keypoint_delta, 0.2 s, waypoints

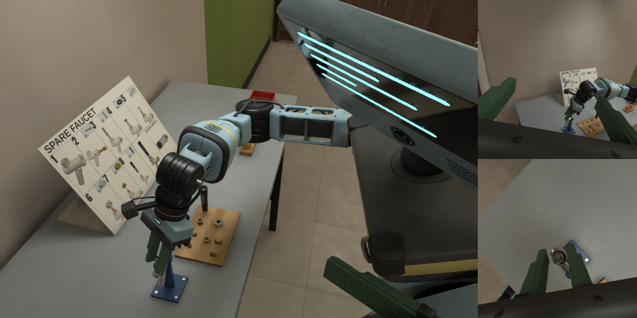R -169 648 473, -29 91 -28, -68 0 73, 25. L 44 257 141, -71 7 70, 70 14 70, 110. Base. Camera 795, 0 62 79, 100 -1 0

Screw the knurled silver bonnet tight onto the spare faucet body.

R499493499512502496492499507 B500500500
